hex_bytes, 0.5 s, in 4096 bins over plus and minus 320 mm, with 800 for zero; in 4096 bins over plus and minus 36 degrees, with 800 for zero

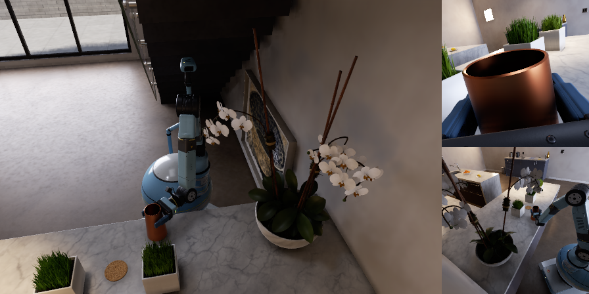R -324 1159 914, -70 0 -72, -72 0 70, 88. Camera 1290, 0 62 78, 100 0 0

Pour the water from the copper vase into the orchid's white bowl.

8277FB8048008008002AA
